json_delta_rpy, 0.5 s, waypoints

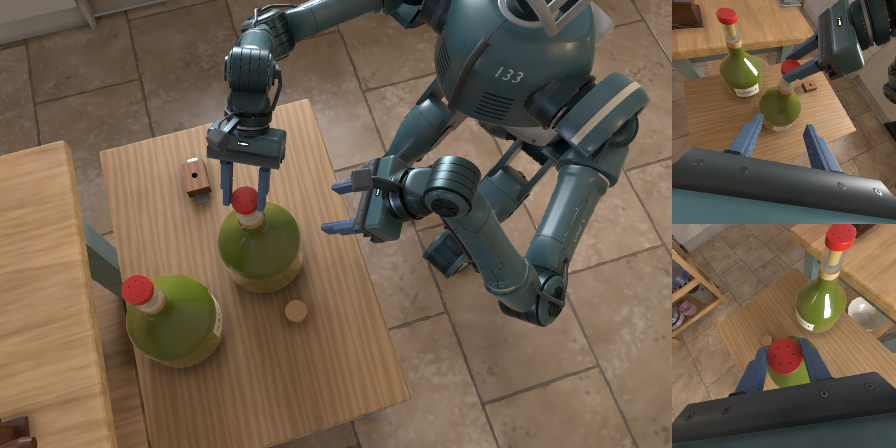R 590 -62 314, 48 39 -78, 63 -77 1, 44. L 500 58 360, 42 -57 -71, -81 -59 0, 57. Base. Camera 722 306 1144, -24 -27 -93, -76 65 1

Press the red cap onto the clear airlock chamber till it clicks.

{"right": {"position": {"x": -0.1, "y": 0.0, "z": 2.1}, "rotation": {"roll": 0.0, "pitch": -0.1, "yaw": -0.1}, "grip": 0.53}, "left": {"position": {"x": -0.2, "y": 0.1, "z": -0.2}}}
